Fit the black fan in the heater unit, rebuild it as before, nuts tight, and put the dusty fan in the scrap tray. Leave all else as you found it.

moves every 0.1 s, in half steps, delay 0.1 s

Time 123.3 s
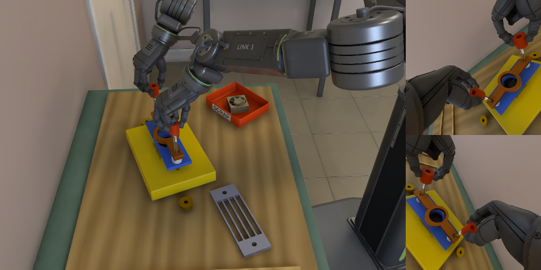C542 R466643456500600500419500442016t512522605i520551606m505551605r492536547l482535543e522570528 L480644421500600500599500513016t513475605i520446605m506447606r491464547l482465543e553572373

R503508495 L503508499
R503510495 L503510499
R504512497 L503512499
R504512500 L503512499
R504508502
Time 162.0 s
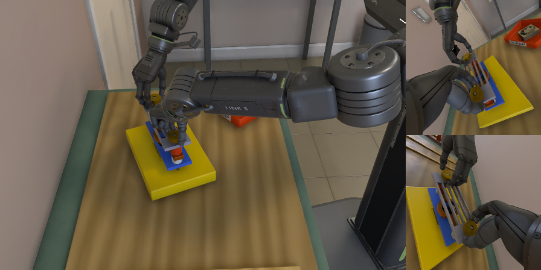C542 R466651456500600501447501415035t513516605i520564605m505564605r492534555l482533549e523576528 L480651421500600500551500414041t513488605i520434605m505434605r491466553l482467549e556586371

R506498501495424502500t500504500i500496500 Lr500500502
Rt500504500i500496500 Ll501500501
R505498498497484501500t500504500i500501500
R504498500500500500500t500501500i499500500m500499500
R502498501502516501500t501510498i499495499m500494499r500500499l500500499
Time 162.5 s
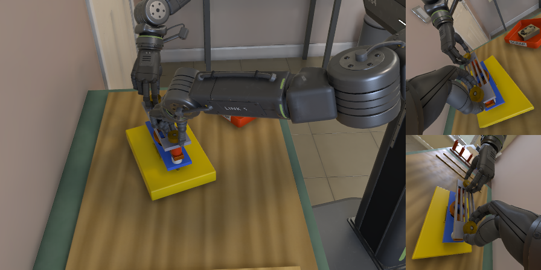C542 R467651456500600499485499401029t512520605i520560605m505564605r492534555l482533550e524588526 L480651421500600500551500414041t513488605i520434605m505434605r491466555l482467550e556586371

R500498500502534501500t502519494i499490498m499490497r500500497l501500498
R502498501500544500500t502523492i499488497m499489497
R503498499500548500500m500492497l501500498
R503498499500550500500t503519494i498488497m500493498r500500498l501500498e497464510
R503498499500550500500t504515496i498490498m500495499r500500498
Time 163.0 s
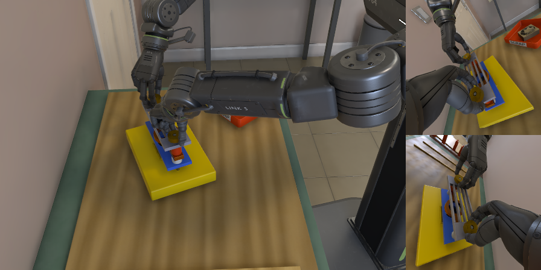C542 R466651457500600500461500408023t511523604i521559605m505560604r492534553l483533548e524585529 L481651421500600500551500414041t513488605i520434605m505434605r491466555l482467550e556586371

R503498499499550502500r500500498l500500498
R502498501500546500500r500500498l500500498
R502498501500532500500t505517495r500500498
Rm500494498r500500498l500500498
Ri498489497r500501498
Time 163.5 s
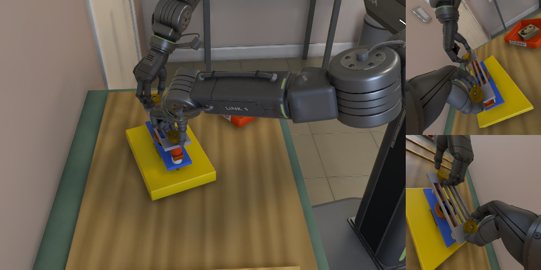C542 R466651457499600500435500424024t512523604i521559605m505560605r492534550l483533545e523578530 L481651421500600500551500414041t513488605i520434605m505434605r491466555l482467550e556586371

Rt504520494i498488497m500493498l500501499
Rt504522492i498487496l500501499
Rt504523491i497486496m500492497r499501499
R502498501500510500500t505522492i497487496l500501499
R502498501500526500500t505521493m500493498e496488487
R502498501500538500500
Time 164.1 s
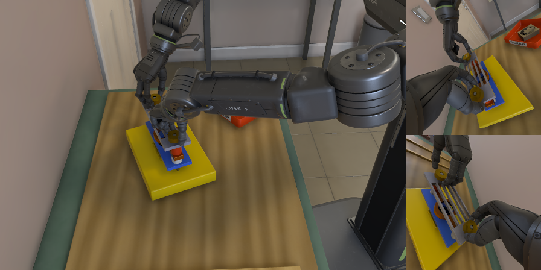C542 R466651457499600500432500427023t512523604i520559605m505559604r491535547l482534543e523577530 L480651421500600500551500414041t513488605i520434605m505434605r491466555l482467550e556586371

R502498501500544500500
R502498501500546500500t504518494i498489497m500495498r500501499
R502498501500548500500t504519494i498488497m500494498
R502498501500548500500t503517495i498489498m500495499
R502498501499548502500t503519494i498488497
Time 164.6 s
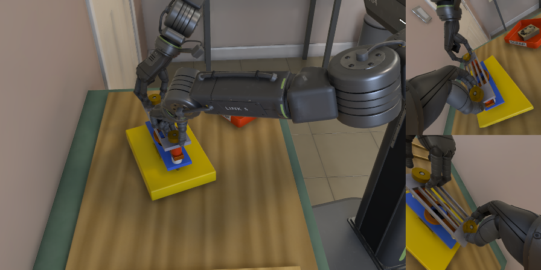C542 R466651457500600500412500452024t513523604i520559605m505559604r491536547l482535543e522576528 L480651421500600500551500414041t513488605i520434605m505434605r491466555l482467550e556586371

R502498501499548502500t503520493i498487496m500494498e497504479
R501498503500548500500
R501498503500546500500
R501498503500546500500t504520493i498488497
R503498504500548500500
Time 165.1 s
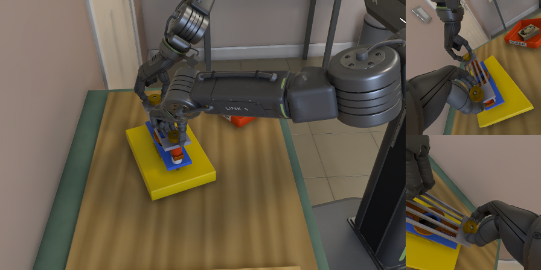C542 R466651456499600500401499484023t512522604i520558605m505559604r491536547l482535543e522577524 L480651421500600500551500414041t513488605i520434605m505434605r491466555l482467550e556586371

R503498504500548500500
R503498504500548500500e495502460
R501498503500546500500
R501498503501546498500
R503498504501548498500
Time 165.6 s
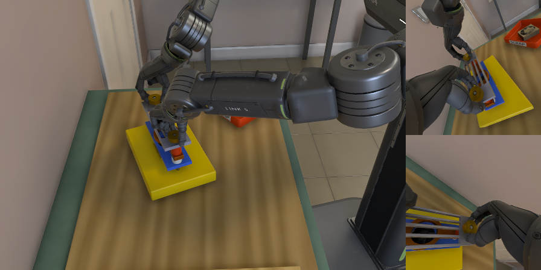C542 R466651456499600499402499518023t512522604i520558605m505559604r491536547l482535543e521578517 L480651421500600500551500414041t513488605i520434605m505434605r491466555l482467550e556586371

R503498504501538498500e499500462
R503498504500524500500
hold
Rt506521493
hold
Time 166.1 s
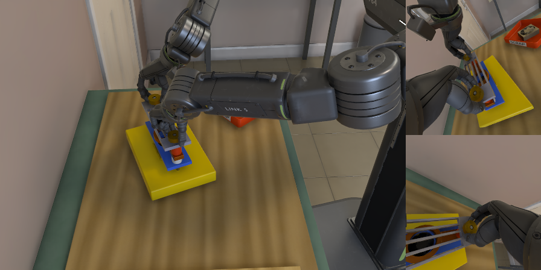C542 R466651456499600500408499538023t511522604i520558605m505559604r491536547l482535543e520578512 L480651421500600500551500414041t513488605i520434605m505434605r491466555l482467550e556586371

hold
Rt504515496i498491498m500496499
R501498503501502498500t501504499i499497499m500499499e501492489
Rt500499500i500501500m500501500
R502498501500494500500t500499500m500502500
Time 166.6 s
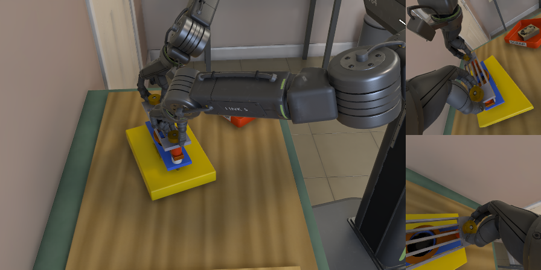C542 R466651456499600500408499539025t512521604i520559605m505559604r491536547l482535543e520578511 L480651421500600500551500414041t513488605i520434605m505434605r491466555l482467550e556586371

R502498501500460500500t500499500i500502500m500503500
R502498501500420500500t500499500i500503500m500503500
R504498502500392500500t500494500i500505500m500505501r500500501l500500501e505484576
R505500503500378500500t500493500m500503501r500499503l500499503
R505498503500374500500t500495500r500498506l500498505
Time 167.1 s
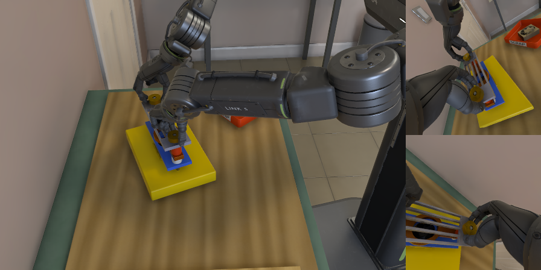C542 R466651456500600500400500496034t512517604i520563605m505564605r491536547l482535543e521576518 L480651421500600500551500414041t513488605i520434605m505434605r491466555l482467550e556586371

R506500501500376500500t500499500r500499504
R502496501498386499500l500500503
R498496499497398501500t501501500r500500502l500500502
R497492496496404503500t501505500i500496500r500499504l501500502e505562512
R499494497496398503500i500495500e506592496
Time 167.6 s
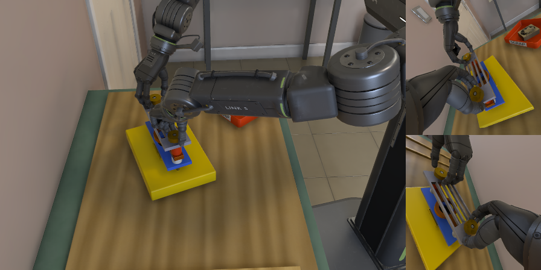C542 R466651457501600502436502423038t512514604i520565605m505565605r492534553l481533548e522574527 L480651421500600500551500414041t513488605i520434605m505434605r491466555l482467550e556585371

R503496499496398500500t500505500i500495500l501500501
R504496500496424500500t500504500i500494500
R505498498496458500500t500504500i500497500
Rt500504500i499500500
R504498500499496502500t500501500i499497500m500499500
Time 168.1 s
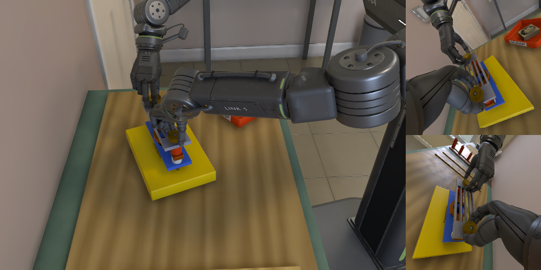C542 R466651456500600500485500401030t513520605i521560606m505565605r492533556l482533550e523587525 L480651421500600500551500414041t513488605i520434605m505434605r491466555l482467550e556586371

Rt500509498i499493499m500495499r500501498l500500499
Rt501516495i499489497m500491498r500500497l500500498
Rt502520493i499487496m500491497
Rr500500498l501500498
Rt502521494i498487497m500493498r500500498l501501498
Rr500500498
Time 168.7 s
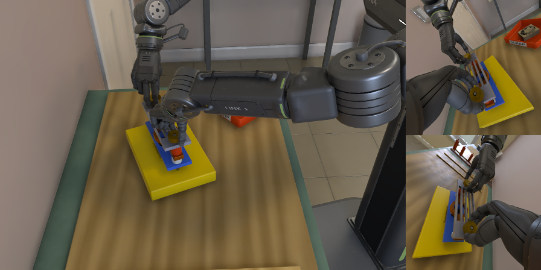C542 R466651456500600500485500401024t513522604i521558605m505560604r492534553l482533547e523588525 L480651421500600500551500414041t513488605i520434605m505434605r491466555l482467550e556586371

R502498501502510501500r500500498l500500498
R502498501502524501500
R502498501500538500500i498487496r500500498l500500498
R502498501500546500500
R500498500500548500500
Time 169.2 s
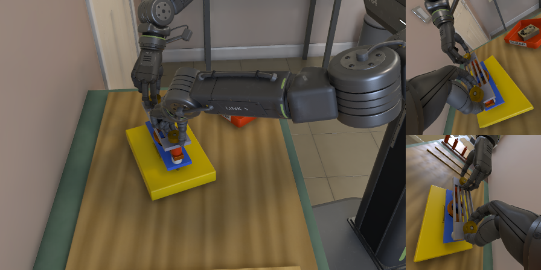C542 R466651456500600500472500404024t511522604i521558606m506560604r492533550l482533545e523586527 L481651421500600500551500414041t513488605i520434605m505434605r491466555l482467550e556586371

R502498501500548500500t505514496i498490497m499496499r500501498l500501499e496464504
R502498501500548500500t507516495i498489497m499495498
R502498501500548500500t508518494i497488497m499494498l500501499
R502498501500548500500t508520493i497487496m500493498r500501499
R502498501500548500500
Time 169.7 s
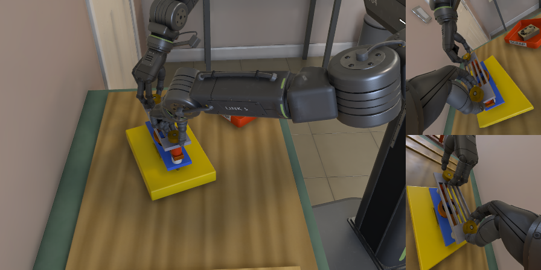C542 R466651456500600501441501420023t510523604i521558606m505559604r492534548l482535543e523579529 L480651421500600500551500414041t513488605i520434605m505434605r491466555l482467550e556586371

R504498502500548500500i497486496m500495498e495476484
R504498500500548500500r499501499
R503498499499548502500
R502498501499548502500
R502498501499542502500
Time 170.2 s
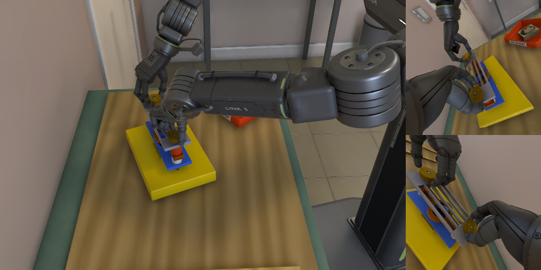C542 R466651456500600501417500444023t511523604i521558606m505559604r491536547l482535543e522574528 L480651421500600500551500414041t513488605i520434605m505434605r491466555l482467550e556586371

R502498501500534500500t508520494m500495499
R502498501500524500500
R502498501500520500500
R502498501500516500500
R502498501500516500500
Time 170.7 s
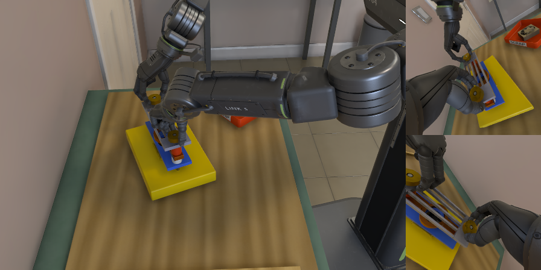C542 R466651456500600501407500463023t511523604i521558606m505558604r491536547l482535543e522576526 L480651421500600500551500414041t513488605i520434605m505434605r491466555l482467550e556586371

R502498501500516500500
R502498501500516500500
R502498501500518500500t509521493i497485496
R502498501500518500500e499498488
R502498501500516500500
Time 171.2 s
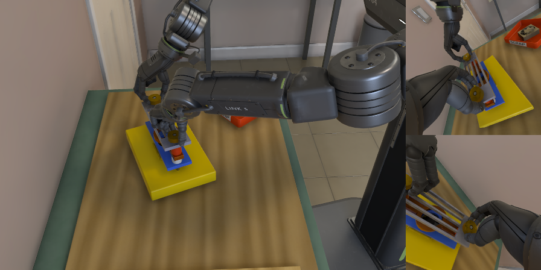C542 R466651456500600500403500474023t512523604i521558606m505558604r491536547l482535543e522576525 L480651421500600500551500414041t513488605i520434605m505434605r491466555l482467550e556586371

R502498501500516500500
R502498501500516500500
R502498501500516500500
R502498501500516500500
R502498501500516500500
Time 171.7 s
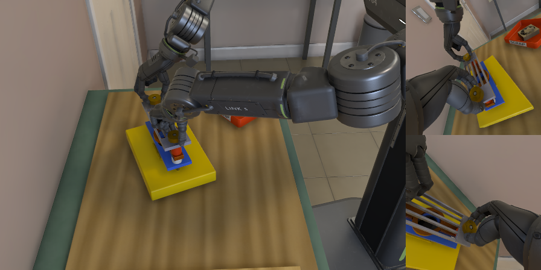C542 R466651457500600500401500485023t512522604i521558606m505558604r491536547l482535543e521576523 L480651421500600500551500414041t513488605i520434605m505434605r491466555l482467550e556586371

R502498501500518500500
R502498501500518500500
R502498501502524501500
R502498501502532501500
R502498501500542500500e497504465
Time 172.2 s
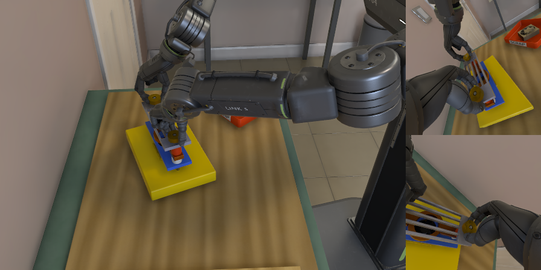C542 R466651456500600500400500499023t513522604i521558606m505558604r491536547l482535543e521577521 L480651421500600500551500414041t513488605i520434605m505434605r491466555l482467550e556586371

R502498501500546500500
R504498502500542500500
R504498502500532500500
R502498501500524500500
R502498501500518500500
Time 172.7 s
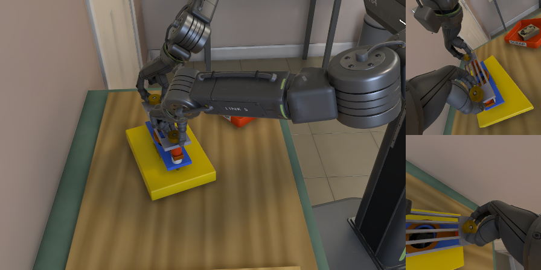C542 R467651456500600500404500527023t512522604i521558606m505558604r491536547l482535543e521578515 L480651421500600500551500414041t513488605i520434605m505434605r491466555l482467550e556586371

R504498502502516501500e500496478
R504498502500494500500e500500500
hold
hold
hold
